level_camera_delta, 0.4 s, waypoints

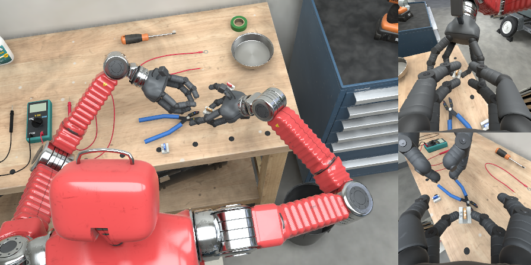R -41 1216 732, -73 60 34, 42 0 91, 121, tips 18 -71 148, 18 67 147, -18 18 146, -18 -17 146. L -86 1156 720, 84 49 -22, -25 0 -97, 13, tips 18 15 147, 18 -14 146, -18 -15 147, -18 14 147. Camera 2243, -5 88 47, 100 5 0

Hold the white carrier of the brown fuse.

R464492485502480502500i500500501m500483493r500517493 L511512498t500499500i500499500m500500499r500500500
